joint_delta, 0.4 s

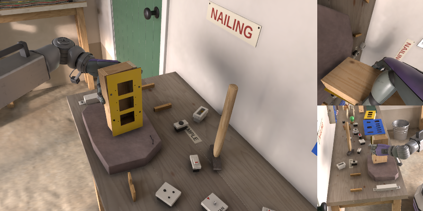R joints -38 89 153 -74 -86 13, 668 216 154, 5 -94 -35, 100 5 0, 92, tips 17 -10 122, 21 99 120, 4 96 123, -13 98 120, -30 118 85. Torso joints 574. Base. Camera 481 -378 601, 37 70 -62, 90 -44 3

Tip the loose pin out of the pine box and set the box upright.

R500481501498505518485t493523500i500479503m500484500r500498500l500500500 T521
